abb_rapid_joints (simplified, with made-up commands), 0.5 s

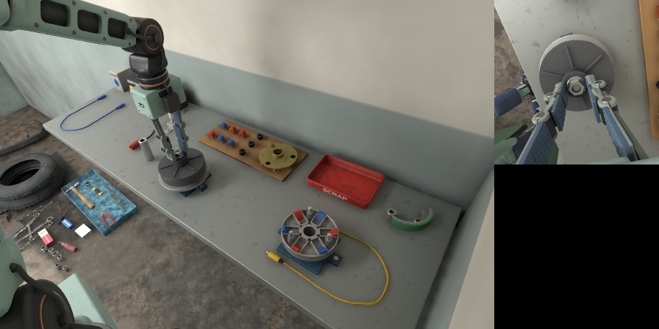R joints -70 31 -44 99 25 60 102, 421 297 113, -1 1 -100, 100 9 -1, 29. Torso joints 332. Camera 164 -288 588, 47 57 -68, 71 -70 -10
MoveAbsJ [-69.8,31.1,-43.8,99.2,25.0,60.0,101.9], v10, fine, tool0;
g_MoveTo 29.5;
Set_torso [332.2];

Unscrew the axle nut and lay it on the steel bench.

MoveAbsJ [-73.3,33.2,-49.3,99.0,28.8,61.5,126.6], v50, fine, tool0;
g_MoveTo 0.0;
